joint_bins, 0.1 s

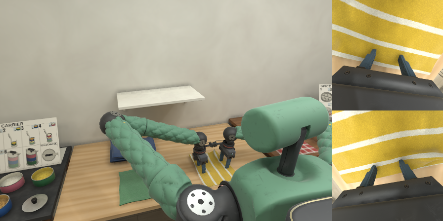R joints 88 47 -99 121 85 -76 -20, 641 -126 16, -1 11 -99, 100 8 0, 62. L joints 104 33 -117 120 90 -61 -1, 629 29 15, 1 -10 -99, -100 -8 0, 62. Torso joints 576. Base. Camera -326 397 850, 90 -15 -41, -17 -98 -2

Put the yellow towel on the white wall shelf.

128 128 128 128 128 128 128 122 128 128 128 128 128 128 128 122 128 128 128 128
